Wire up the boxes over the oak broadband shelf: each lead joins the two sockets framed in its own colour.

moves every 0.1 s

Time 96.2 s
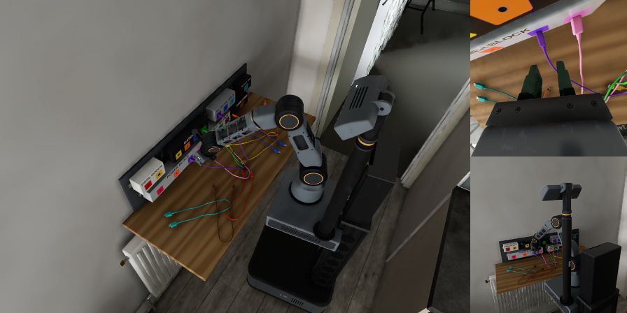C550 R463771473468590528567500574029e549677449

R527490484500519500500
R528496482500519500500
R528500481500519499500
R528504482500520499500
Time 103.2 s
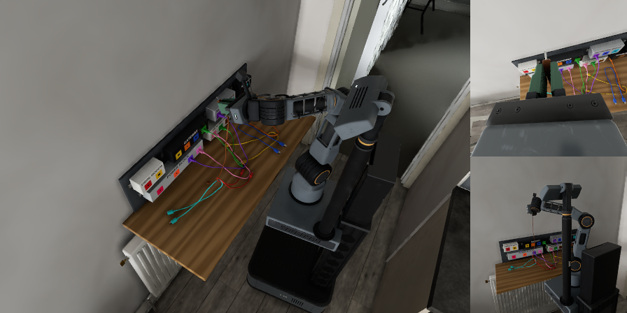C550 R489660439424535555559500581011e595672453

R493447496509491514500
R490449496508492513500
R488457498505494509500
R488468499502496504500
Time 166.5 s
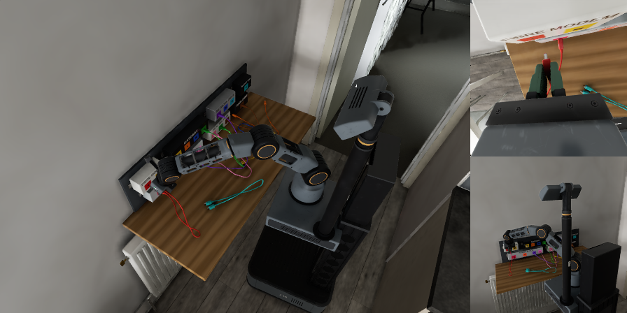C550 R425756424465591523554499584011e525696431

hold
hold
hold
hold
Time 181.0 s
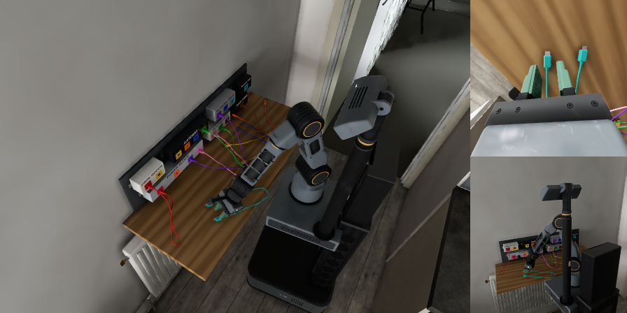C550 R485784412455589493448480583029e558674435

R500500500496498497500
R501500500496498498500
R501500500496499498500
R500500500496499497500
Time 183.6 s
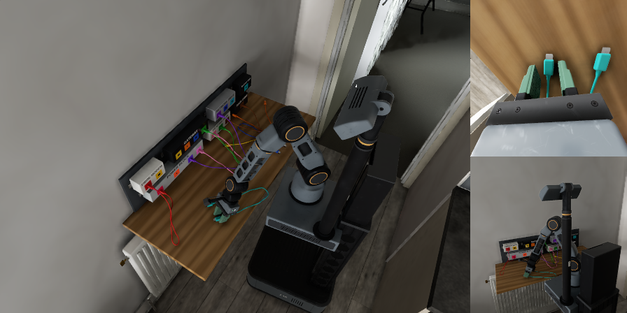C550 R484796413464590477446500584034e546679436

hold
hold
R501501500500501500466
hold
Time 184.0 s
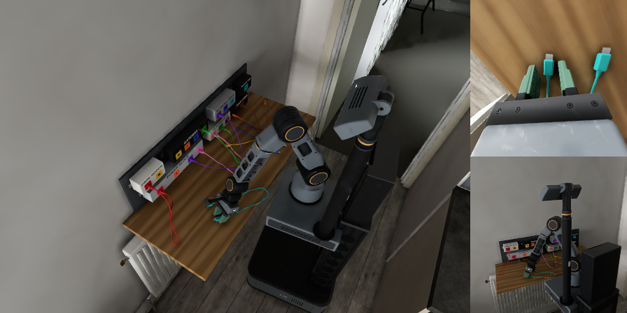C550 R484796413464590477446500584034e546679435

hold
hold
hold
hold
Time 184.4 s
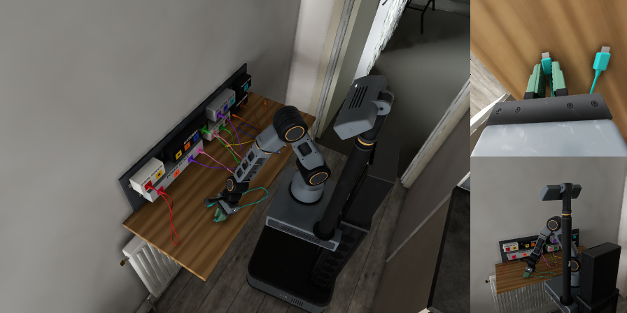C550 R484796413463590477447499585015e546679435

hold
hold
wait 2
R500495499
R500490499
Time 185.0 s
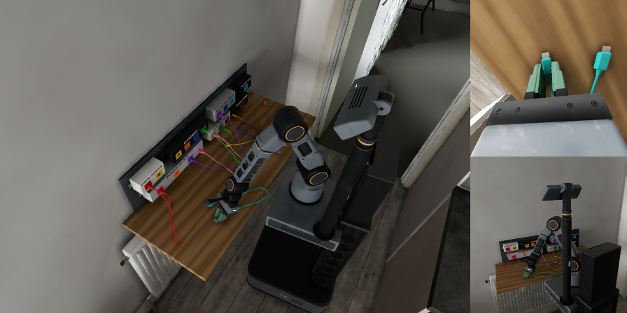C550 R484796413464590477446500584015e547679436

R500486500
R500485501
R500481502500501500500
R501477503500503499500
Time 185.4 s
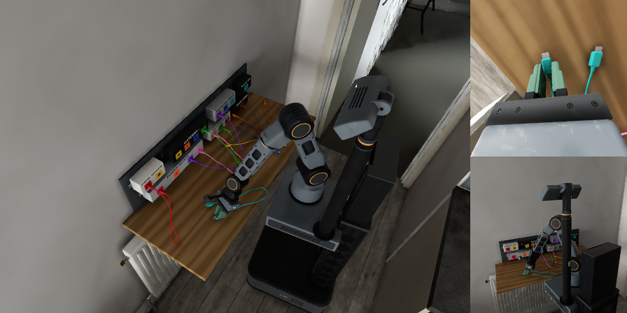C550 R484789413463590477447500585015e552676437

R501475503501504499500
R500472503501504500500
R500462505500505500500
R501450509500507500500
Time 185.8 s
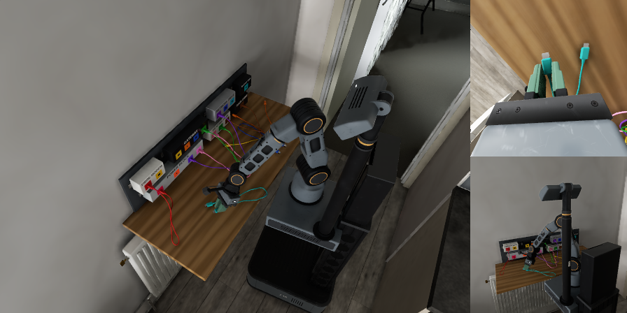C550 R484777414462590479452500588015e563673440

R502444511500508500500
R502444511501508500500
R501444511501508500500
R502444511500509500500
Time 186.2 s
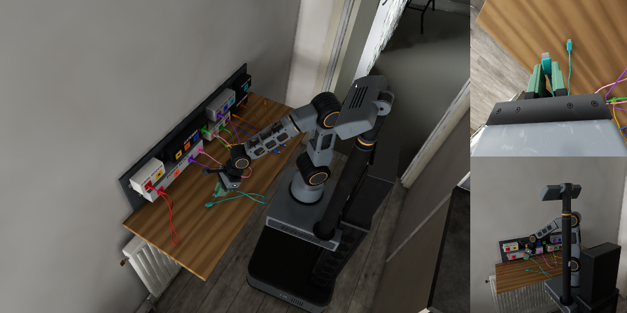C550 R485753419460590484462499592015e579670444

R502443511499508501500
R501443510498507504500
R499443510497505509500
R499443510496503514500
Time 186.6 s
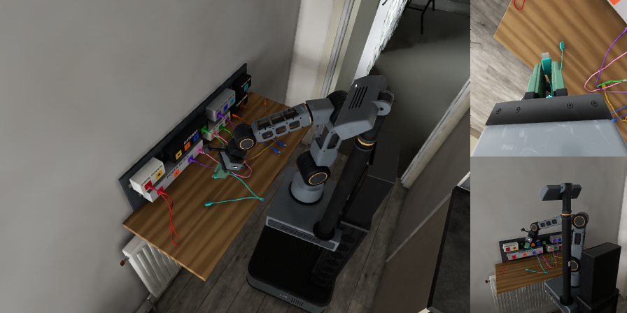C550 R485729423453587486471500596015e591671446

R500443510495502517500
R500443512495502518500
R502445519496503517500
R504451527496505515500
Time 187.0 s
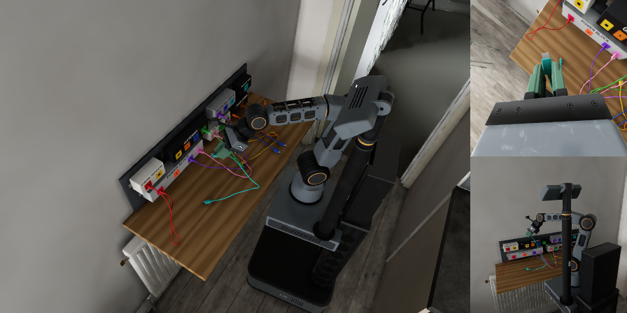C550 R485709427435574483474500597015e603674447

R508464539497507511500
R511479548499509507500
R513497553500511501500
R514510554501512497500
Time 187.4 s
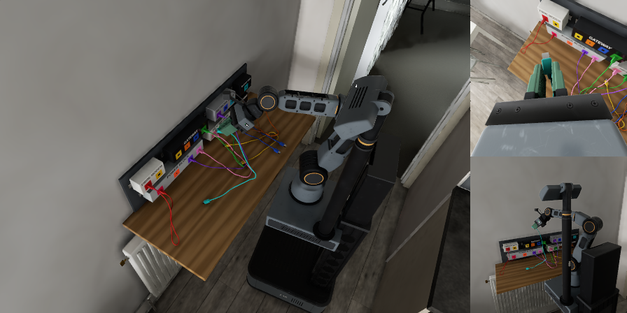C550 R490696447424564489487500599015e611677440

R514519554501512494500
R514524553501512492500
R515526553500512491500
R515526553500511491500
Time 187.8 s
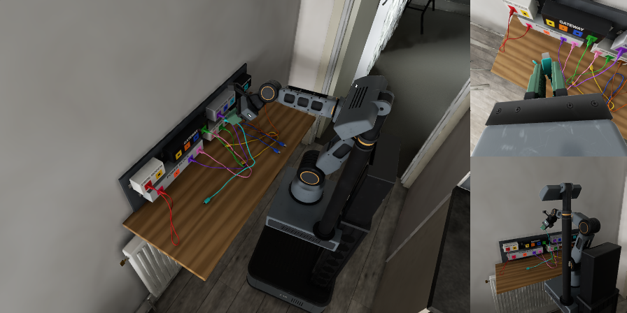C550 R496704469429571502503500600015e608676431

R515526553500511492500
R515526553499511492500
R515526553499510492500
R515526553499510492500
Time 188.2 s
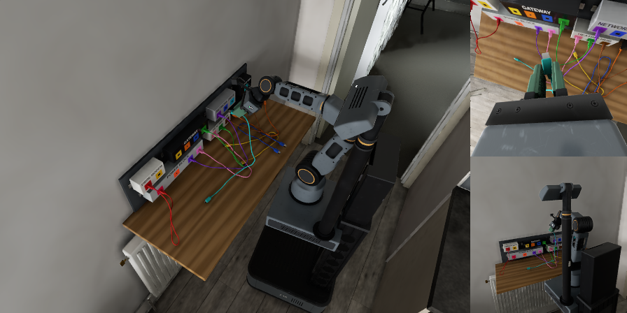C550 R502714491438578511518500598015e598674430

R515526552499509492500
R515525552498509492500
R515525552498509492500
R516526552498508492500
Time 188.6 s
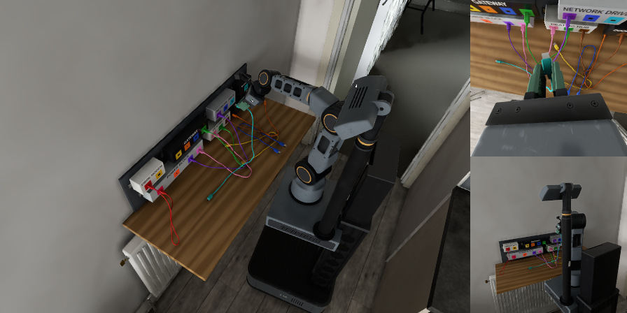C550 R509724512448584516530501595015e586671437

R515526552498508492500
R514527551497508492500
R512529550498507492500
R509532549498507494500
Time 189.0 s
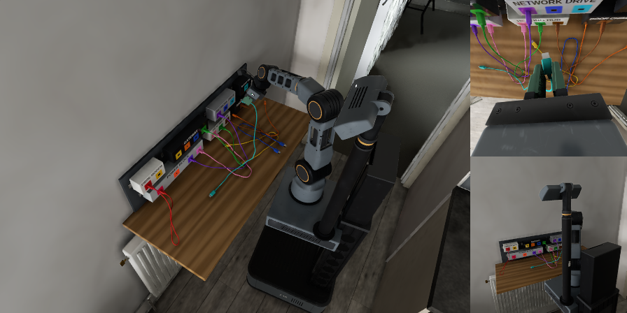C550 R515734533459589518540500592015e576671452

R503538544499507497500
R496543537500508499500
R488543529500508499500
R483537524500507499500
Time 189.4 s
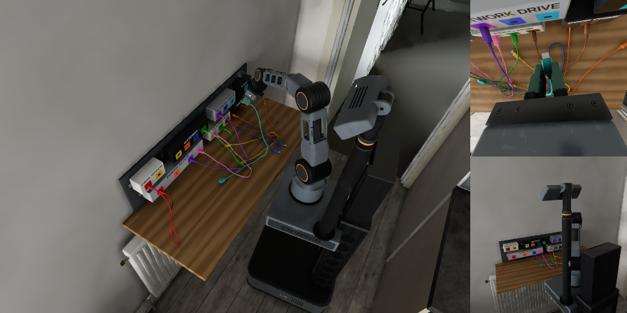C550 R514750549463591521549500587015e569675467

R484523521500504500500
R488508518500502500500
R494500511
hold
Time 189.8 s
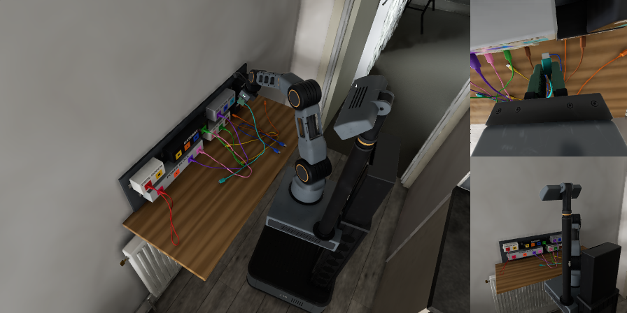C550 R509755556464591522553500585015e564679475

hold
hold
hold
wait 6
R498501498500501500500
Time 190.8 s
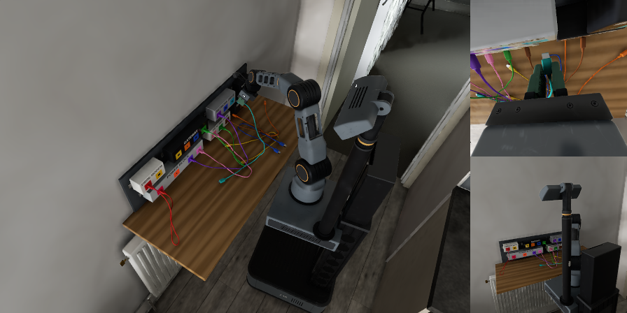C550 R509755556464591522553500585015e564679475

R495502497
R492503497
R491503498
R492502500
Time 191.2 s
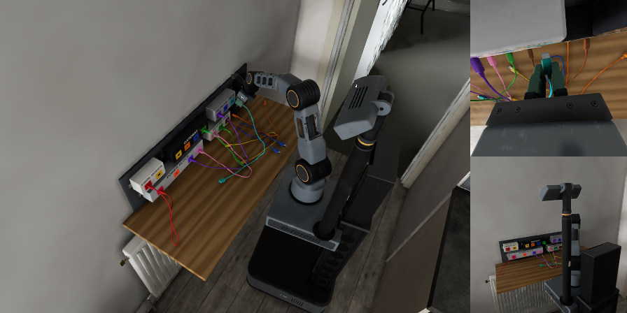C550 R506756555465591522554500584015e563679475

R493501501
R495500502
R496500502
R497500502501500501500
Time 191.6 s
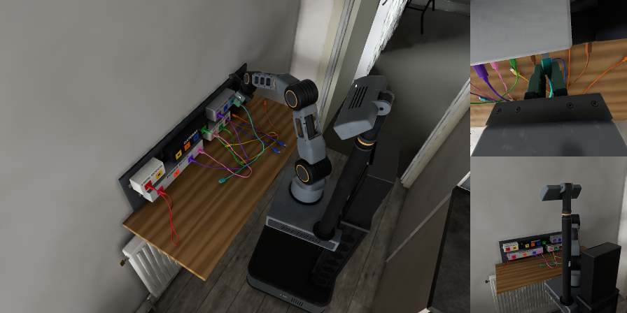C550 R504757556465591522554500584015e562680476

R496500502
R495500503
R493500504
R491500504501500501500
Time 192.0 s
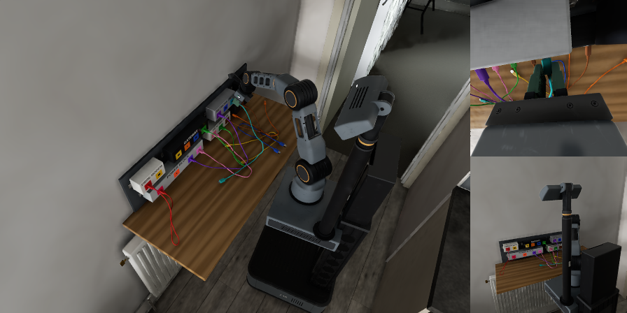C550 R503757557464591523554500584015e561681477

R490501505501500502500
R490501504501500502500
R489501505
hold
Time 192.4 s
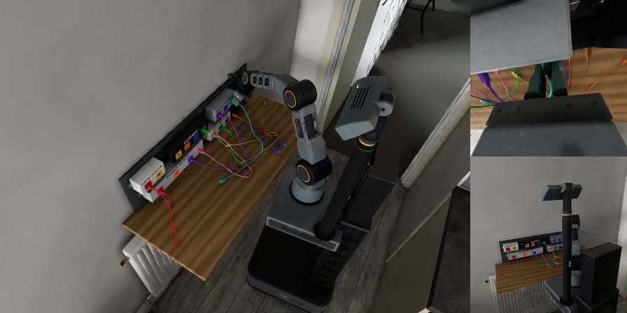C550 R502757557465591523554500584015e560681478

R489501505502500503500
hold
R488501505
R489501505
R493501503501500502500
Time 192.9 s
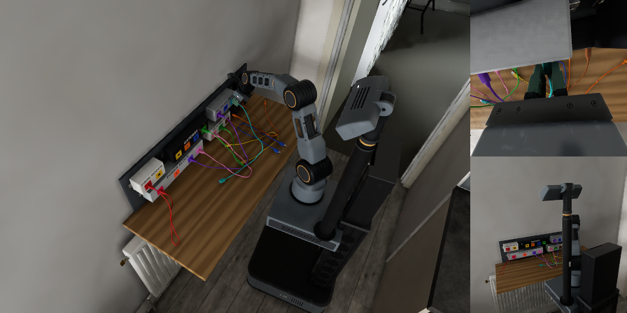C550 R502757557465591523554500584015e560681478

R497501501501500501500
R500501500
R502500499500500500500
R502500498
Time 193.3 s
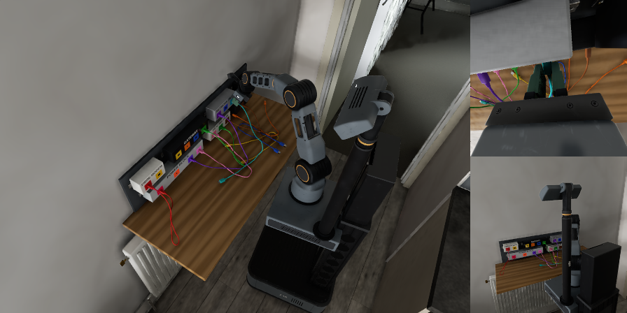C550 R502757557464590524554499584015e561681477

hold
R502500498
R502500499
R500499499500500500500 B500500500
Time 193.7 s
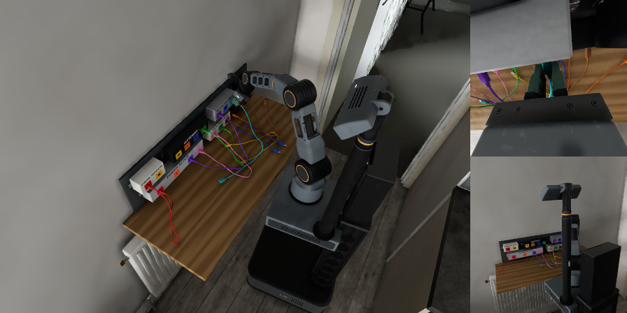C550 R502757557464590524554499584015e561680477

hold
hold
hold
R500500500
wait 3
R500500500500500500510
hold
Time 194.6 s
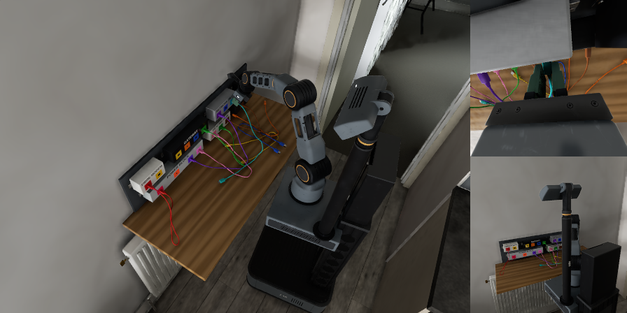C550 R502757557464590524554499584015e561681477

hold
hold
hold
hold
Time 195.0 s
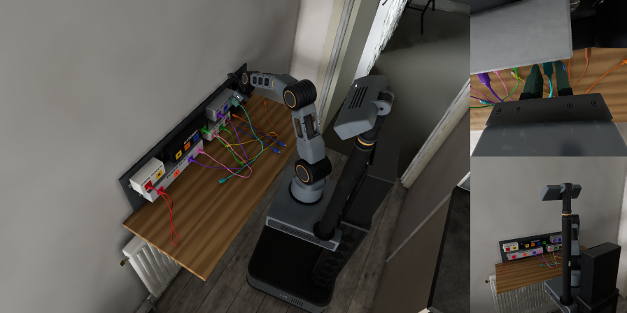C550 R502757557464590524554499584025e561681477

R500500500500500500505
R503494498
R507485496499500500500
R511474490
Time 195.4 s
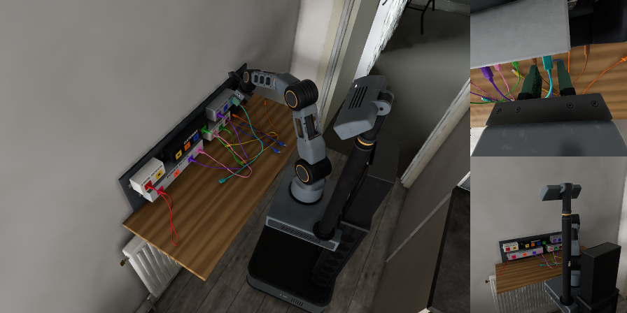C550 R504753556464591523554500584030e562680476

R513466483500499500500
R508471471500495499500
R500483460499488498500
R493497453498483497500
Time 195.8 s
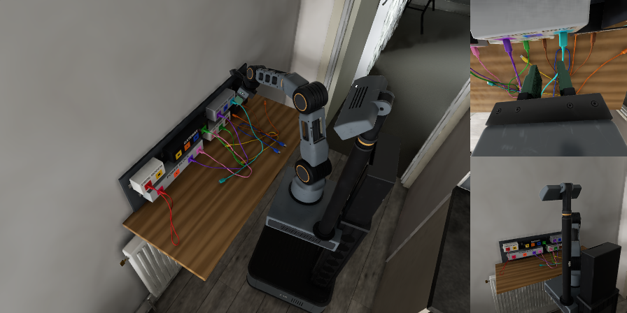C550 R506743543464591519545499589030e567675465

R489503451498481496500
R488506451498481496500
R488507452499481496500
R488507452499480497500
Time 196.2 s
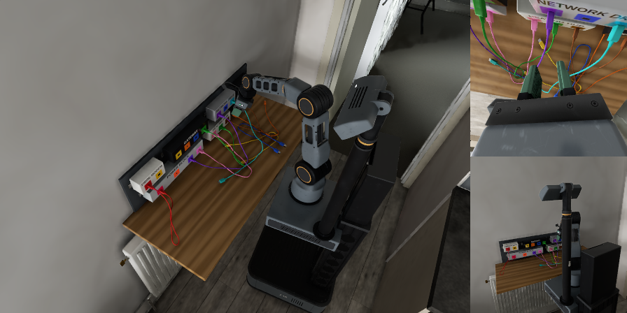C550 R501745523465593508519499598030e570672457

R489506452499480497500
R489506452499481497500
R489507452500481496500
R488507452500481496500
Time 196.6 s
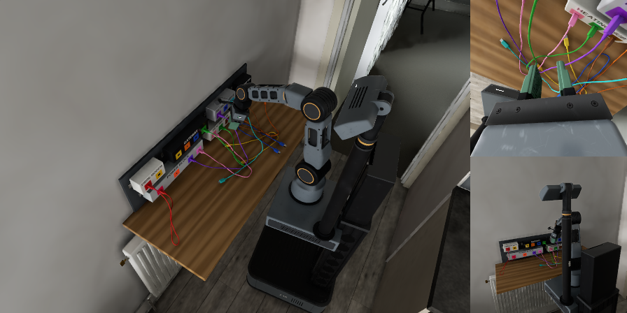C550 R496748503469595498491499600030e572671452

R488506453500481496500
R489506454500481497500
R490506454500481497500
R489508453501481497500
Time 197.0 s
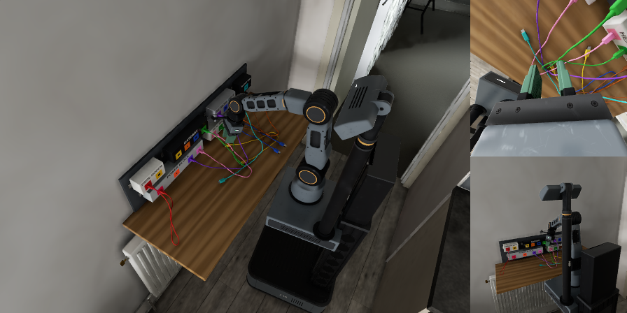C550 R492750483475597491465499594030e573671449

R489510454501481497500
R490519458501484497500
R492530465500488498500
R494539474500492499500
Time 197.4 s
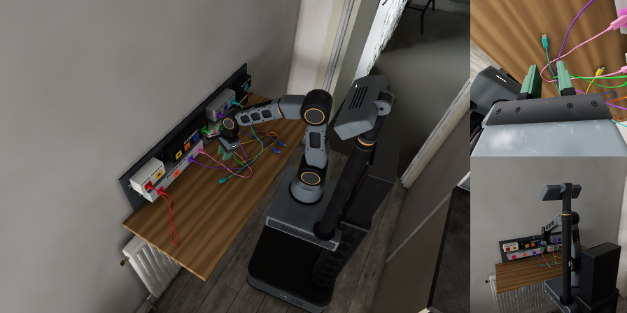C550 R488760467481598488446500584030e570671448

R496542483
R498537490
R499528495
R499516497
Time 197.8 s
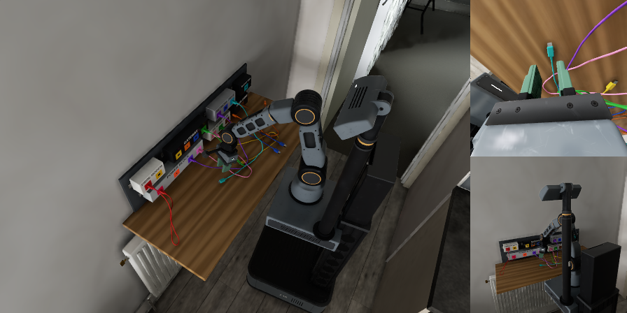C550 R487774463482598488444500583030e562673450

R500507499
hold
hold
hold
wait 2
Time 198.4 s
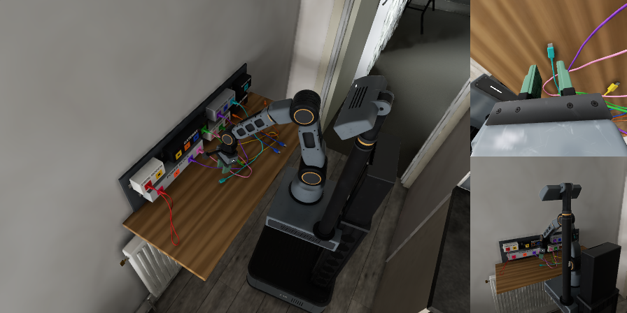C550 R487775462481598488444500583030e561673450

R499506501498500502497
R499512501496500505500
R499518501495501507500
R500520500494501509500
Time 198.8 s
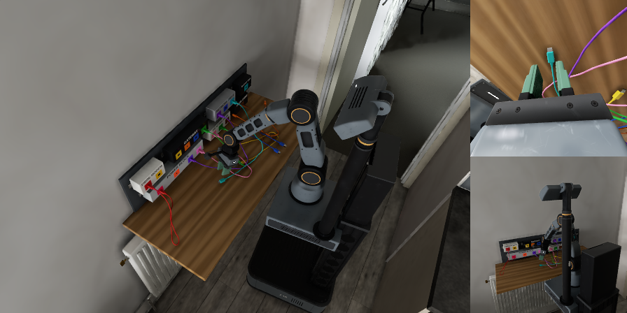C550 R487780463474595483445500584027e559674451

R500524501493501510500
R499525502494501510500
R499524502496501507500
R499521501497501505500
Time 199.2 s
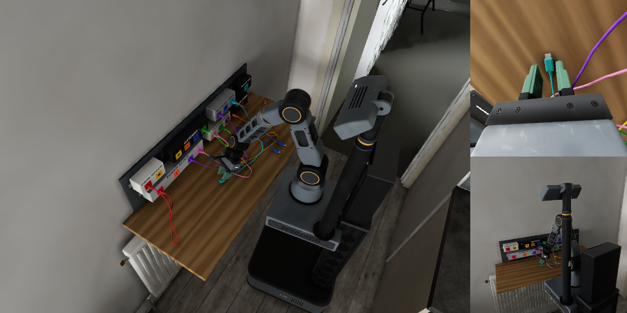C550 R487790463463590477446500584027e553676455

R500518501
R500515500
R500510499
R499506499
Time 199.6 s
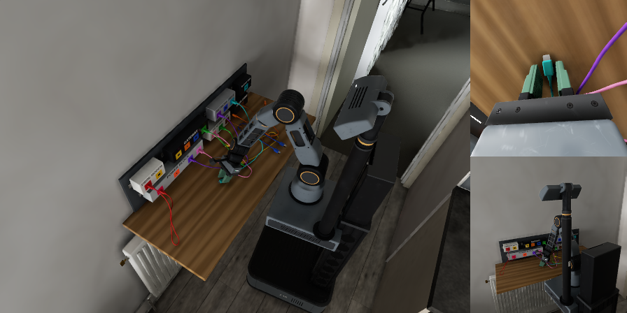C550 R487796463462589476447500585027e548679458

R499503500
hold
R500501500500500500474
hold
hold
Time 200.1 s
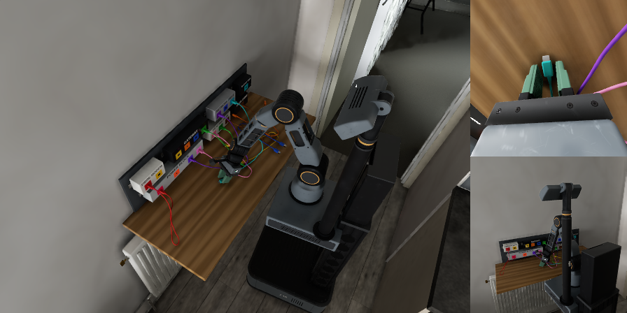C550 R487796463462589476447500585027e547679458

hold
hold
hold
hold
hold
